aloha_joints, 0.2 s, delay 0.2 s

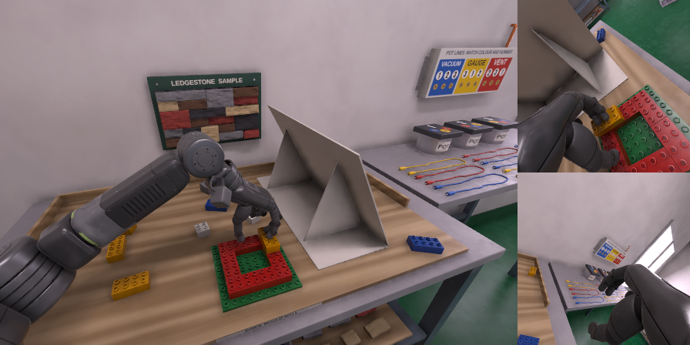R joints 144 70 -79 118 66 -98 55, 448 -368 360, 49 -18 -85, 80 -30 52, 51, tips 15 14 124, 24 79 125, 7 80 125, -10 40 66, -21 39 60. L joints 90 25 -61 87 86 -81 -12, 544 26 72, -1 6 -100, -34 94 5, 47, tips 15 -14 125, 23 -76 125, 5 -77 124, -10 -41 65, -21 -39 59. Torso joints 180. Base. Camera 170 2 429, 88 4 -48, 4 -100 -1
[1.575, 0.430, -1.062, 1.514, 1.494, -1.415, -0.204, 0.49, 0.015, -0.014, 0.125, 0.023, -0.076, 0.125, 0.005, -0.077, 0.124, -0.010, -0.041, 0.065, -0.021, -0.039, 0.059, 2.514, 1.219, -1.383, 2.051, 1.146, -1.710, 0.964, 0.53, 0.015, 0.014, 0.124, 0.024, 0.079, 0.125, 0.007, 0.080, 0.125, -0.010, 0.040, 0.066, -0.021, 0.039, 0.060, 0.180, 0.000, 0.000, 0.000]

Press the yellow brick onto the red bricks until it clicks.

[1.572, 0.422, -1.082, 1.504, 1.489, -1.436, -0.204, 0.55, 0.015, -0.014, 0.125, 0.023, -0.082, 0.125, 0.008, -0.082, 0.127, -0.010, -0.041, 0.065, -0.021, -0.039, 0.059, 2.517, 1.215, -1.381, 2.045, 1.147, -1.711, 0.961, 0.53, 0.015, 0.014, 0.124, 0.023, 0.080, 0.125, 0.007, 0.081, 0.125, -0.010, 0.040, 0.065, -0.021, 0.039, 0.060, 0.179, 0.000, 0.000, 0.000]
